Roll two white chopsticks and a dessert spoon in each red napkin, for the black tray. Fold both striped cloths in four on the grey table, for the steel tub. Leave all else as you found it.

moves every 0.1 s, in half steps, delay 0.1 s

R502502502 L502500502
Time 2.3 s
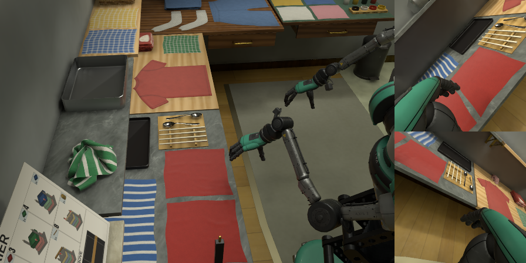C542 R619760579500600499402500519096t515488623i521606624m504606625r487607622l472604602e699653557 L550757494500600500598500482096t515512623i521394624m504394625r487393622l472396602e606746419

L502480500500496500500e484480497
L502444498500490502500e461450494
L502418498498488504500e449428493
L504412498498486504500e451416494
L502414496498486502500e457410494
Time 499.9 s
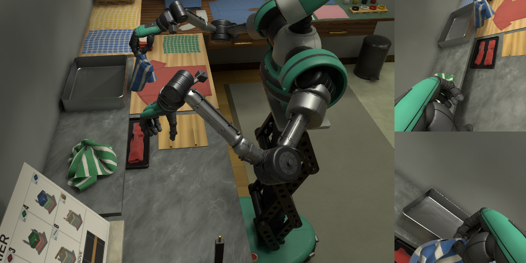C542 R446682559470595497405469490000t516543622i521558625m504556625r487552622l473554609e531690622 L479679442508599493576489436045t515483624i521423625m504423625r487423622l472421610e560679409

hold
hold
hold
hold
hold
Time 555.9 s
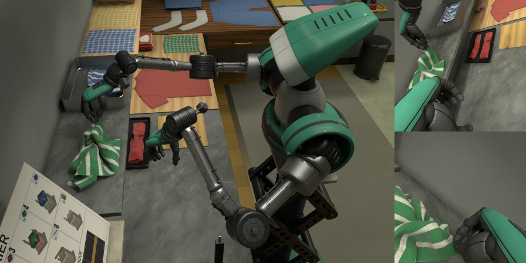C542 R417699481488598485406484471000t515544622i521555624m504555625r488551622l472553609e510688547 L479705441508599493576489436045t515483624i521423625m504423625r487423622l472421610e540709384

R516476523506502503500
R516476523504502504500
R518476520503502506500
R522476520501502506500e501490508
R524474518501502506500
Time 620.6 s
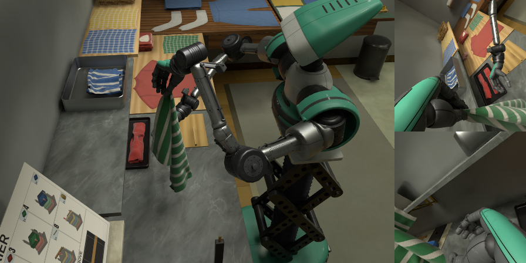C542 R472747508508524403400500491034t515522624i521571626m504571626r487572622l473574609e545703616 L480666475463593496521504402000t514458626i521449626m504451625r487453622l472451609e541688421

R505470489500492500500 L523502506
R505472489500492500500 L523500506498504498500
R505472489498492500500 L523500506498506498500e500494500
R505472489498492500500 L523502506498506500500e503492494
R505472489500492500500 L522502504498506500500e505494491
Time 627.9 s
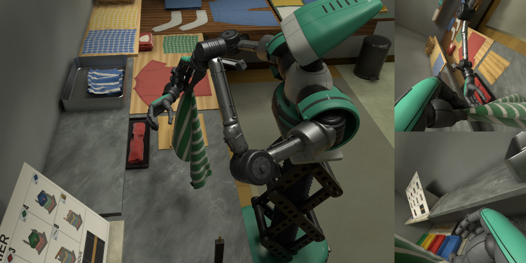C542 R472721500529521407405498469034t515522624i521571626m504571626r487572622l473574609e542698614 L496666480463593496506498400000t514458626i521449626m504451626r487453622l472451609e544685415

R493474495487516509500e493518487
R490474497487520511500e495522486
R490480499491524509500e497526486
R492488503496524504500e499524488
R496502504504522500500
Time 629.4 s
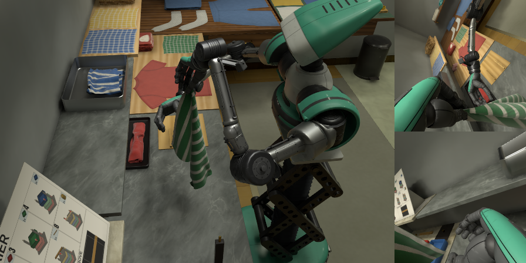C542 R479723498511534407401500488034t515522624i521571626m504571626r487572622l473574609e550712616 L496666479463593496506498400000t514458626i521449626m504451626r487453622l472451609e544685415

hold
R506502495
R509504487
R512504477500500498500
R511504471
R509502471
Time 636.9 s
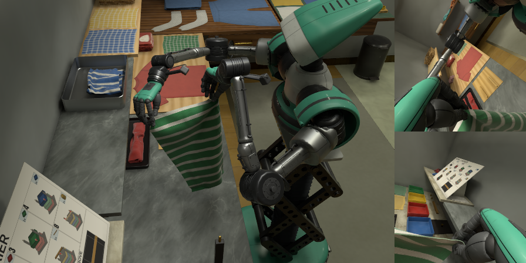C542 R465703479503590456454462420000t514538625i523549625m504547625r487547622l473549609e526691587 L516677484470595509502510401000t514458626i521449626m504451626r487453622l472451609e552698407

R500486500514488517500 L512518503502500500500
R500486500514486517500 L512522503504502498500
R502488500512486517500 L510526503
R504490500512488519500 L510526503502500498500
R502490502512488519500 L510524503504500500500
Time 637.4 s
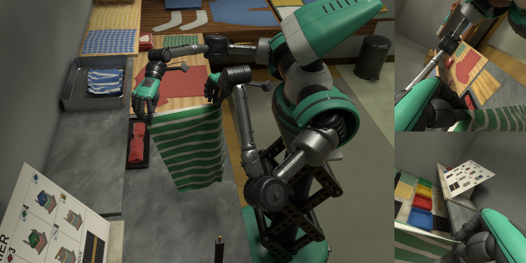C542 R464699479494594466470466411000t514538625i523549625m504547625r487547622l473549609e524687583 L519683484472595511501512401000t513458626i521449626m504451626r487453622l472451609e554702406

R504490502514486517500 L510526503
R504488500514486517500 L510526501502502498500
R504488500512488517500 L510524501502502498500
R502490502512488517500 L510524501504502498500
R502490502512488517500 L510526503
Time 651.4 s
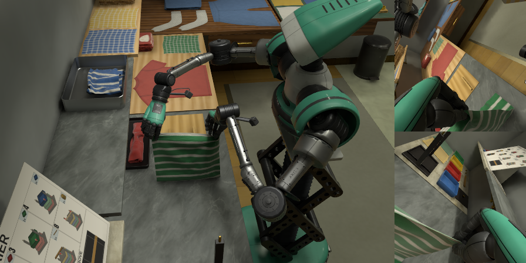C542 R462741502476597491494489401000t514539625i523549625m504548625r487547622l473549609e530700595 L520741507474597500494499400000t513458625i521449626m504451626r487453622l472451609e561721410

R506526473500498500500 L508526475498498498500
R506526475498498500500 L508526475
R506526475498500500500 L506526475498500500500
R504524476 L506526475
R504524476 L508526475
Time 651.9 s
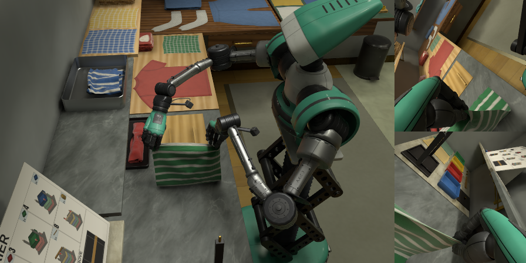C542 R463748495476597490494488401000t514539625i523549625m504548625r487547622l473549609e529703590 L520747500475597499495497400000t513458625i521449626m504451626r487453622l472451609e567721404

R506524477498500500500 L508526475
R506524477 L508526477
R504524478498500502500 L506524477
R506524477 L506524477
R506524477 L506526475
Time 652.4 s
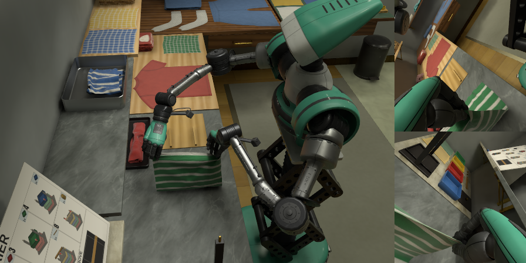C542 R464755487476596488495487401000t514539625i523549625m504548625r487547622l473549609e528707584 L521754493474597498495497400000t513458625i521449626m504451626r487453622l472451609e575720398

R506522477498500500500e495508462 L508526475
R504522478 L508526475
R504522478498500502500 L506524477
R506522477 L506526475
R506522477498500500500 L506526475
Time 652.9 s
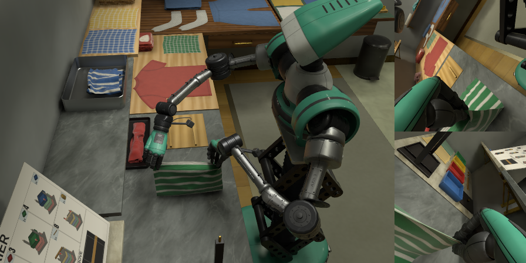C542 R464760481476596487495486401000t514539625i523549625m504548625r487547622l473549609e528709580 L521760487474597498495497400000t513458625i521449626m504451626r487453622l472451609e580718395

R506524477 L508526475
R506524477498500500500 L506524475
R506522477 L506524475
R506522477498500502500 L506524475
R506524479 L508526475
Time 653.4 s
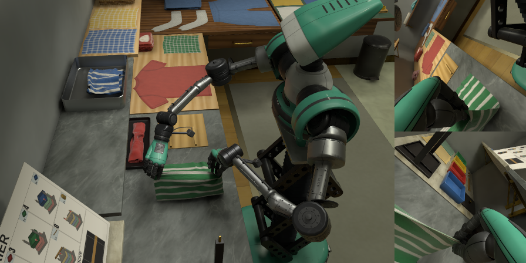C542 R465767474476596486495484401000t514539625i523549625m504548625r487547622l473549609e528713572 L522766479474597498495497400000t513458625i521449626m504451626r487453622l472451609e587715391

R506522479 L506526475
R506520479498500500500 L506524477
R505512488 L507516485
hold
R502498504500500502500
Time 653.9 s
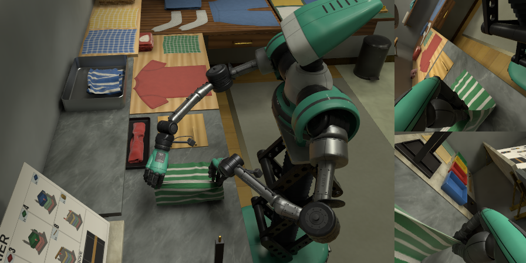C542 R466772469476596484495483402000t514539625i523549625m504548625r487547622l473549609e529715567 L523771474474597498495497400000t513458625i521449626m504451626r487453622l472451609e590713390

hold
hold
hold
R504498504
R505498506 L502502504
R504500518502500500500 L501504514
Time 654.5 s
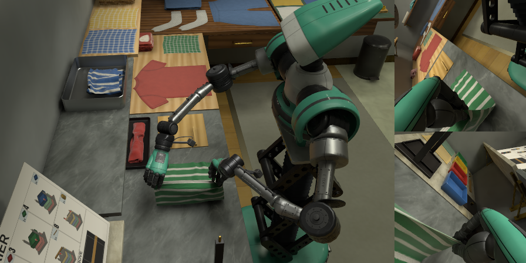C542 R466772469475596484496483402000t514539625i523549625m504548625r487547622l473549609e529715568 L522772474474597498495497400000t513458625i521449626m504451626r487453622l472451609e590714390

R501504530 L500506526
R501504534504502500500 L501508532
R501504536 L501508534
R503504534504502502500 L501506534
R503506536504500500500 L501506534
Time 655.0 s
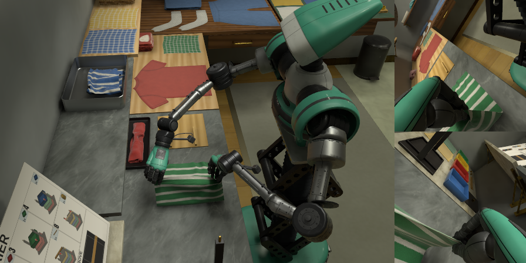C542 R465773476476596486495485401000t514539625i523549625m504548625r487547622l473549609e529715572 L522773481474597498495497400000t513458625i521449626m504451626r487453622l472451609e587718393

R503504534504500500500 L501508534
R501504536504502500500e498496502 L501508532
R501506534504502500500 L499510532
R499510534504502500500 L499512532
R501512532504500500500 L501514534
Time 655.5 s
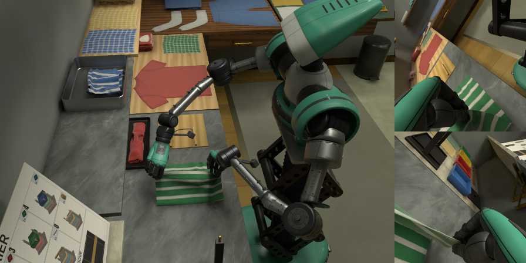C542 R465776485476597490494489401000t514539625i523549625m504548625r487547622l473549609e530714579 L521775490474597498495497400000t513458625i521449626m504451626r487453622l472451609e581725399

R501512534504500500500 L501516532e470520529
R503512532504500500500 L501516532e470518529
R501514532504502500500 L501514532
R501512532504502500500 L499514532
R501512532506502501500 L501516532
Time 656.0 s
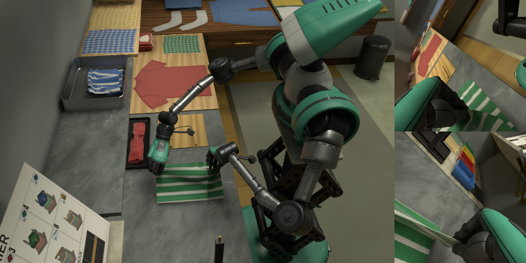C542 R464779493476597493493491401000t514539625i523549625m504548625r487547622l473549609e531715583 L520778498474597498495497400000t513458625i521449626m504451626r487453622l472451609e578729404

R501512532 L501516532
R503514532504500500500 L501514532
R501514532504500500500 L501514534
R501512530504502500500 L501516532
R501516528 L501518530
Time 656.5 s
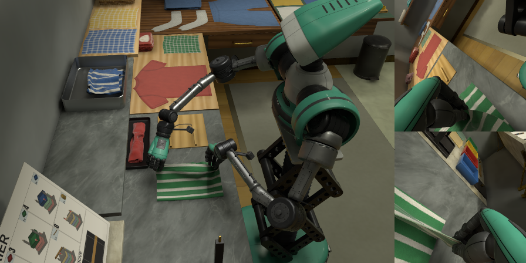C542 R463783501476597497493495400000t514539625i523549625m504548625r487547622l473549609e533716587 L520782506475597498495496400000t513458625i521449626m504451626r487453622l472451609e574733411

R503518528502500498500 L501520528500498498500
R503520528502500496500 L501522528
R500520526502500496500 L500524526502500498500
R500522526 L500522526502500498500
R502520526500500496500 L500522526500500496500
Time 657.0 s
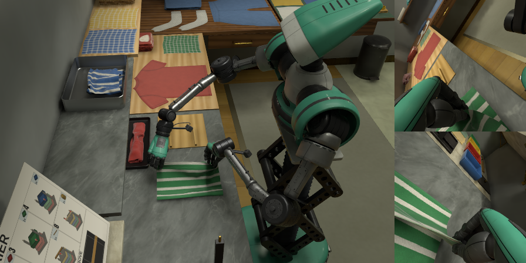C542 R463788508479598498492497400000t514539625i523549625m504548625r487547622l473549609e534718589 L519788513476597498495497400000t513458625i521449626m504451626r487453622l472451609e572737417

R503520528e494506480 L500522526
R500520526502500496500 L502522526500500498500
R500520526 L502522526502500498500
R502518524500500498500 L500520524
R503510516500500498500 L501512516500500498500
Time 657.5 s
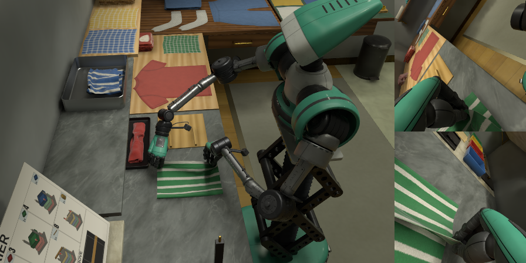C542 R462794516482598498492497400000t514539625i523549625m504548625r487547622l473549609e536719590 L518794521479598499495497400000t513458625i521449626m504451626r487453622l472451609e569741425

hold
R504498502 L504502500
hold
R504500502 L504502500
R505504506 L503506506
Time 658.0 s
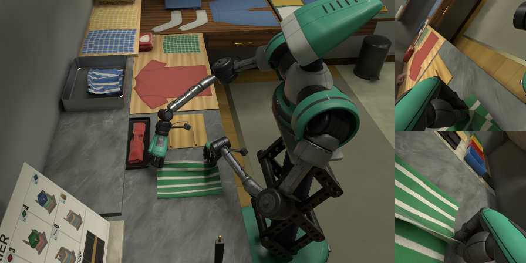C542 R462794516483599498492497400000t514539625i523549625m504548625r487547622l473549609e536720590 L518794522480598498495497400000t513458626i521449626m504451626r487453622l472451609e569741426

R503508510502500496500 L501510510500500496500
R501508514 L501512512
R503508512500500496500 L501510512502500496500
R505508514500500496500 L503510512502500496500
R503508512502500496500 L503512512499500494500
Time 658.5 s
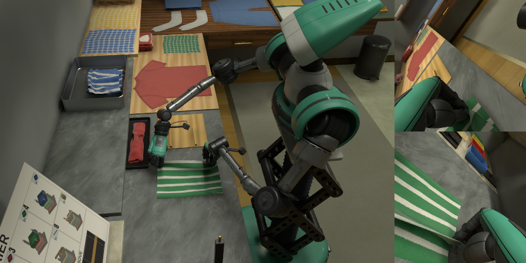C542 R462797519487599499492498400000t514539625i523549625m504548625r487547622l473549609e536720589 L518796524483599499495498400000t513458626i521449626m504451626r487453622l472451609e568742428

R503508512502500496500 L501512514
R503510514500500496500 L501512512502500496500
R503512514500500496500 L501512510501500494500
R503514510502500496500 L501514510501500492500
R505514508502500496500 L503516508499500494500
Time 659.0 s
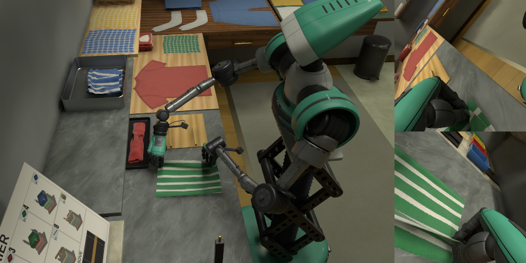C542 R462800522491600499492498400000t514539625i523549625m504548625r487547622l473549609e536722586 L518800528489599499495499400000t513458626i521449626m504451626r487453622l472451609e566743433

R505512508502500496500 L503516506499500494500
R505506506 L502512504
L502504502
R506498503500502500500
hold
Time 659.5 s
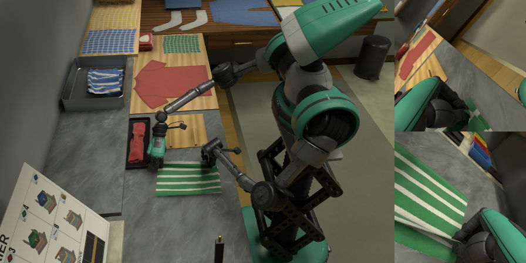C542 R461802523493600499492499400000t514539625i523549625m504548625r487547622l473549609e535722584 L517802529492600499495499400000t513458626i521449626m504451626r487453622l472451609e566743435

hold
hold
R505496506i497490496 L502500504
R505494510t502514495i497493497m501498498r500502500l500501500 L503500510t503485495i499509497m500504498r500499500l500499500
R505494514t501504498i498504500m500505499r500508500l499506500 L503498512t502496498i500498500m500497499r500494500l500494500
R505494514t501503499i499503500m500504500r500506500l500505500 L503498512t502498499i500501500m500499500r500497500l500497500
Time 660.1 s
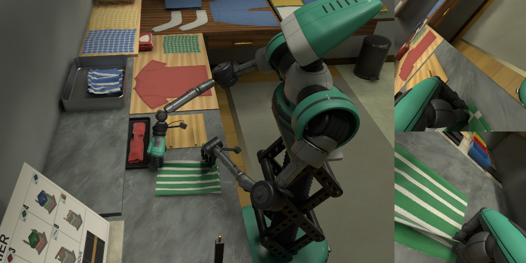C542 R461802525494600499492499400000t514539625i522549625m504548625r487547622l473550609e536722585 L517802530491600499495499400000t513458625i521449626m504450626r488452622l472451609e565743436

R505494512t501497499i500511501m500510500r500510500l500511500 L503498512t502505499i499496499m500494499r500492500l500494500
R505494512t502490499i500517499m500515500r500511500l500512500 L503498510t502511499i499489499m500488500r500492499l502493500
R505496508t502483499i499524496m500516500r500515500l500515500 L503498506t503518498i499482498m500484499r500488500l500486500
Rt500486500i500516498m500512500r500512500 Lt501518499i500482499m500485500r500485500l500488501
Rt500493501i500507501r500509500l500508500 Lt500510500i500491500r500487501l499488500
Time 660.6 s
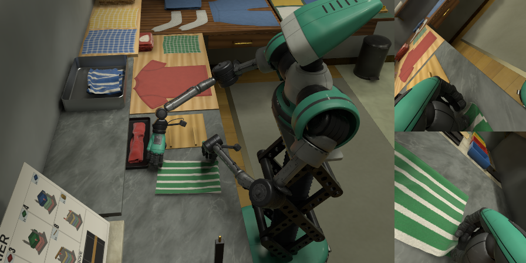C542 R461801527494600499492499400025t516527624i521569624m504566625r487565622l472567609e536722587 L517801532492600499495499400021t516471624i521434625m504436625r487440621l473437609e564743438

Ri500499502r500504500 Li500498501r500492500l500492500
Rl500503500 Lt499499501
hold
R504496502
hold
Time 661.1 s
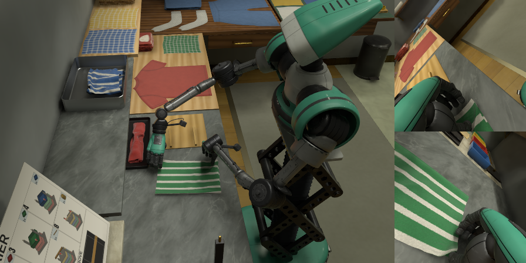C542 R461801527494600499492499400032t515523625i521571625m504570625r487571622l472573609e536722586 L517801532492600499495499400033t515477625i521429626m504429625r487429621l472427609e564743438

L502502500
hold
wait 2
R506488503 L504492504
R507480507 L503482506
R505476508 L503478506
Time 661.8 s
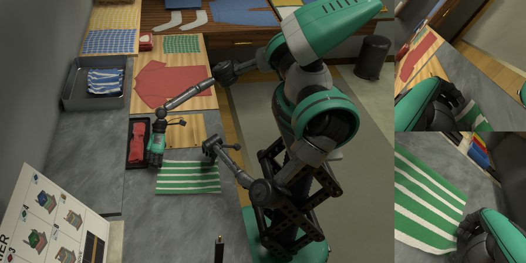C542 R461799528494600499492499400032t515523625i521571625m504570625r487571622l472573609e536721588 L517799533492600499495499400032t515477625i521429626m504429625r487429621l472427609e564743438

R505476508 L503480506
R505476508 L503480508
R505474508 L503478506
R504470502500504500500 L502472500500494500500
R504464496500510500500 L501466494502488498500
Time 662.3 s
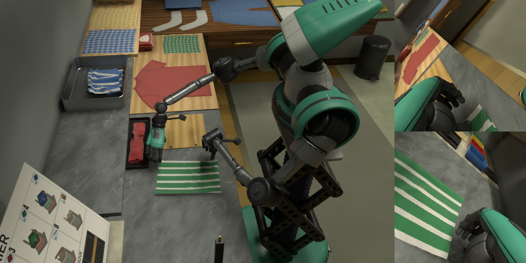C542 R461793529494600499491499400032t515523625i521571625m504570625r487571622l472573609e536719592 L517793534492600499497499400032t515477625i521429626m504429625r487429621l472427609e563742438

R503462492500512500500e492480497 L503464494502486498500
R505462493500512500500 L505464493500486498500
R503460494498512502500 L503464492500484498500
R505462493498512500500 L503464492502484498500
R503462494500512500500 L503464494502484498500
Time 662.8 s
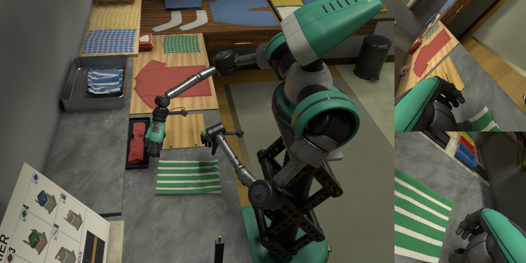C542 R461784527493600499481498402032t515523625i521571625m504570625r487571622l472573609e536715597 L517784533494600500509500400032t515477625i521429626m504429625r487429621l472427609e563741435

R505464493500510500500 L503466494500486498500
R506478497 L504480496
R504492500500502500500
L502500500500500500500
L502502500
